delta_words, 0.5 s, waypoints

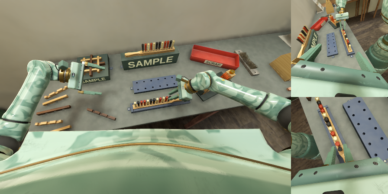R 148 581 296, -55 83 5, 5 -3 100, 24. L -212 436 303, 89 44 9, -10 38 -92, 110. Camera 678, 0 90 45, 100 0 0

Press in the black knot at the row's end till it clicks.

R left 5 up 12 away 1 tipnear 1 ccw 1 tipright 2 L right 0
